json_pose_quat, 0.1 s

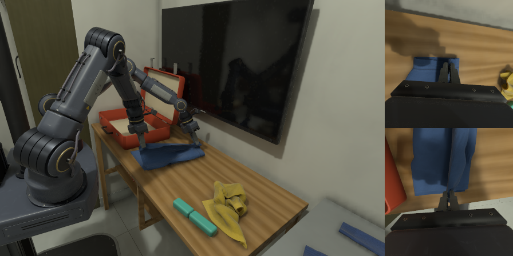R 392 88 102, 16 -5 -99, 12 -99 7, 5. L 682 75 67, 33 -28 -90, 7 -94 32, 5. Base. Camera 157 -807 581, 45 80 -39, 88 -47 6
{"right": {"position": [0.392, 0.088, 0.102], "rotation": [0.028, 0.994, 0.065, 0.080], "gripper": 0.005}, "left": {"position": [0.682, 0.075, 0.067], "rotation": [0.155, 0.973, 0.060, 0.162], "gripper": 0.005}, "base": [0.000, 0.000, 0.000]}

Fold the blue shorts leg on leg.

{"right": {"position": [0.388, 0.116, 0.081], "rotation": [0.033, 0.993, 0.065, 0.091], "gripper": 0.006}, "left": {"position": [0.680, 0.090, 0.056], "rotation": [0.173, 0.969, 0.071, 0.163], "gripper": 0.000}}
